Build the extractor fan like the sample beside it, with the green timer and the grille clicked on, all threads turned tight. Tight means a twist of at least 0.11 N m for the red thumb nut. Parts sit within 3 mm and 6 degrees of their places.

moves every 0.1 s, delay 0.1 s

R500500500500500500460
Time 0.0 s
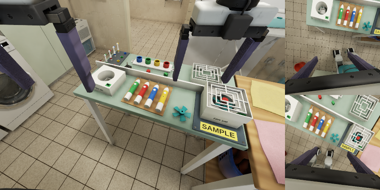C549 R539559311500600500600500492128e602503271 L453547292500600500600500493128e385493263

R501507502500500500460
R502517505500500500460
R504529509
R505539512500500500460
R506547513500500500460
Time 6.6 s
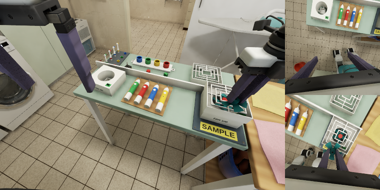C549 R576580309500600500600500493024e625519251 L453547292500600500600500493128e385492263

B501500501
B507500505
B519500512
B533501520
B545501528
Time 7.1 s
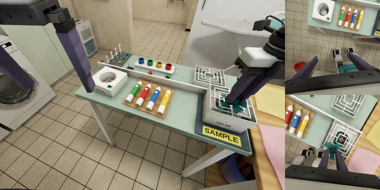C549 R576580309500600501600500492024e625519249 L453547292500600500600500492128e385493263

R499501502 L499501502 B554501534
B559502537
B560502538
R499500501 B557502537
B552502534
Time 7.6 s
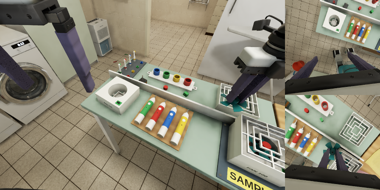C549 R576580309500600500600500492024e625519246 L453547292500600500600500493128e385493261

B544502529
B533501521
B520500513
R501499497 L501499498
R501499497501500501500
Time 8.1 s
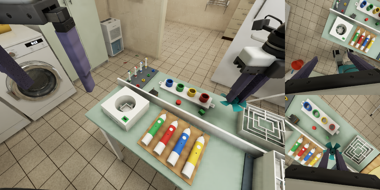C549 R576581309500600499600500492024e624519251 L453547292500600500600500493128e385492263

hold
hold
hold
hold
hold
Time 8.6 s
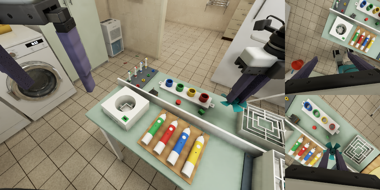C549 R576580309499600500600501492024e625519251 L453547292500600500600500493128e385492263

L507505506500503500460
L515511514500506500460
L523517522500508500460
L528521527500510500500
L531524530500512500460
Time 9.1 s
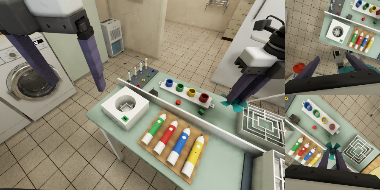C549 R576580309500600500600500492024e625519251 L461552299500600499598500483100e390492269

L533525531501512500467e531503528
L533525532501512499500e533505526
L533524532501513499500
L533524532501513499500
L533524532501512500500
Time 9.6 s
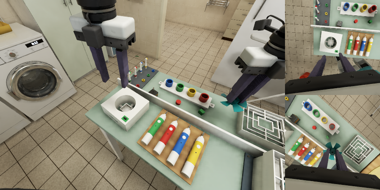C549 R576580309500600500600500492024e625519251 L479566316500600499592500460056e408495285

L534525531501512500500
L534525531501513499500e538517519
L533525532501513499500e538518516
L532526532502512499500e539521514
L531528531502512500500
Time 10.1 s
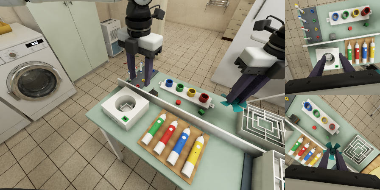C549 R576581309500600500600500492024e625519251 L498580333500600499580500439056e430505297

L530530529501512500500
L526531525501508499500
L521532520
L512527513
L506519507501500500500
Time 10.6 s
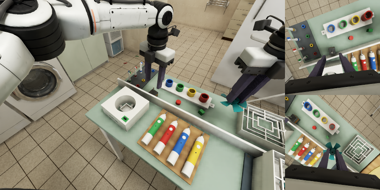C549 R576580309500600500600501492024e625519251 L512597346500600499570499429056e451520301

L502510503
hold
hold
hold
hold
L499508500
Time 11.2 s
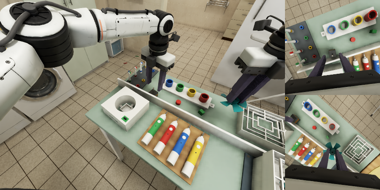C549 R576580309499600500600501492024e625519251 L512601347500600500570500429056e453524301

L498518499500499500500e499505501
L499524499
L500524500
L500521500
L500516500
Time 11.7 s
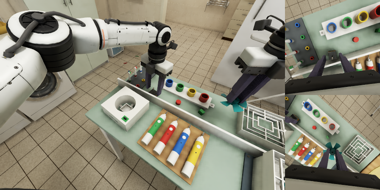C549 R576580309499600500600501492024e625519251 L512610347500600500571500429056e453528302

L500509500
L500503500
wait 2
L500500500500500500460
L500500500500500500460
L500500500500500500460
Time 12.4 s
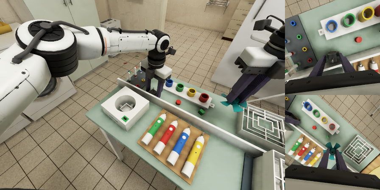C549 R576580309499600500600501492024e625519251 L512614347500600500571500429056e454531302

hold
L500500500500500500460
L500500500500500500465
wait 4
L500488500
L500474500
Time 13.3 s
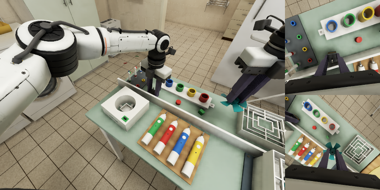C549 R576580309499600500600501492024e625519251 L512614347500600500571500429035e454531302

L500460500e498477497
L498452498e496472496
L489451493e484470497
L478458486500499500500e469470497
L466472478500498500500e455473496
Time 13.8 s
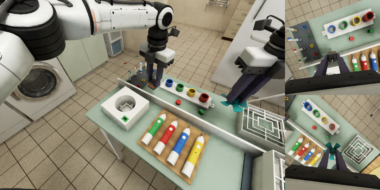C549 R576580309499600500600501492024e624519251 L510593345500600500571500429035e449519301

L458485472499497500500e447479494
L455496469499496500500e446485491
L456504470499496500500e449491489
L462515474499497500500e458498490
L470524480
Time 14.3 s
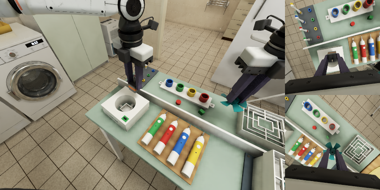C549 R576580309499600500600501492024e625519251 L488586331501600501575500434035e421507297

L483525489499499501500
L495521496
L500512499
hold
hold
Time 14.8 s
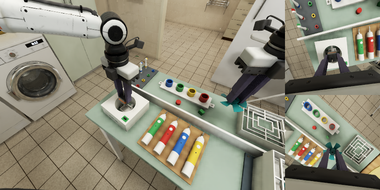C549 R576580309499600500600501492024e625519251 L480597325500600500576500435035e413511296

L500508500
L500517500
L499522499
L499522499
L500518499
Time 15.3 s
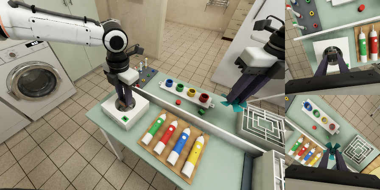C549 R576580309499600500600501492024e625519251 L480603325500600500576500435035e414514297

L500512500500499500500
L500508500e502501501
L500506500e503500501
L500507500e501502501
L500510500
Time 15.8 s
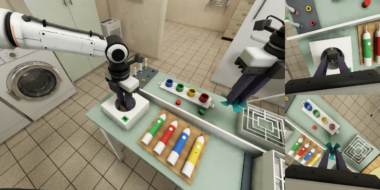C549 R576580309499600500600501492024e625519251 L480610325500600500577500436035e414517298

L500511500
L500511500
L500508500
hold
hold
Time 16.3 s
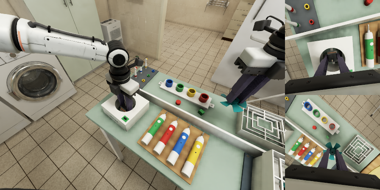C549 R576581309499600500600501492024e625519252 L480614326500600500577500436035e415519299

L500504500
L500501500500500500510
L500500500
hold
hold
hold
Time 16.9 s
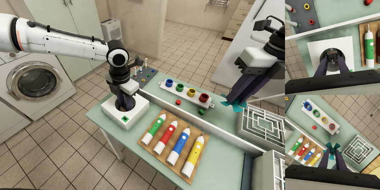C549 R576580309499600500600501492024e625519251 L480614325500600500576500436035e415519299

hold
hold
hold
R489501502500501500500 L500488500
R476502504500503500500 L500474500
R463502506500504500500 L498462500e494480492
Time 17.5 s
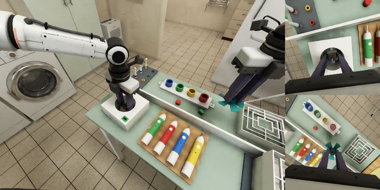C549 R573581309499600500600501491024e624519252 L480610325500600500577500436045e414518298

R454503507500505500500 L493455501e491478489
R450504508500506500500 L477461503e479484486
R448504509500506501500 L460472505e468491482
R447503508500506501500 L450482507e463497480
R447504508501506500500 L447489506e463502479
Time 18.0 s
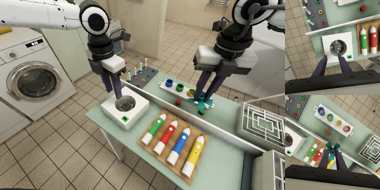C549 R547583314500600500598500481024e610514269 L467590327500600501576500436045e405509291

R447504508501506500500 L446493506e465505478
R448504508500506501500 L446495507e468506477
R448504509500505501500 L446496507e471508478
R448504509501505501500 L446496507e474508478
R448503509501506501500 L445496507e477508478
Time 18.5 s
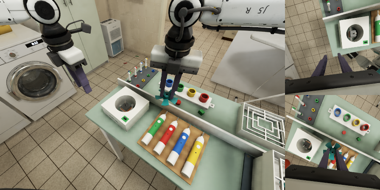C549 R518585319500600500595500470024e587512284 L437587331500600500576500436045e385512279

R448504508501506500500 L446495507e481507480
R448506508500506500500 L449495507
R449508508500506501500 L453496506
R453512508501504501500 L464497505
R460517507501502500500 L477498503
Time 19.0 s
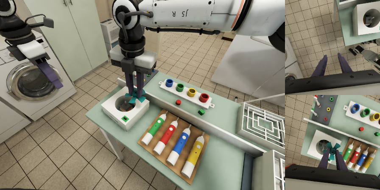C549 R489588323500600499591500459024e559514291 L410584335501600500577500436045e375517268

R476519505 L489499501
R490518503 L497500501
R498510502501500501500
hold
R501500500
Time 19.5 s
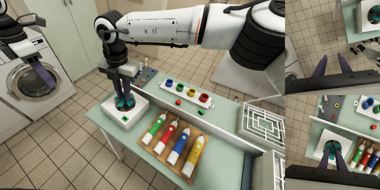C549 R479596325500600500591500458024e546520292 L405584335500600500576500436045e373518267

hold
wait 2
R500503500
R500505500
R500506500
R500507500
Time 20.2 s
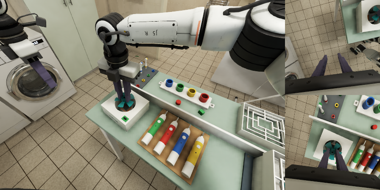C549 R480597325500600500591500458024e547521293 L405584335500600500576500436045e373518267

R500508500
R500510500
R500513500
R500515500
R500513500e498505501
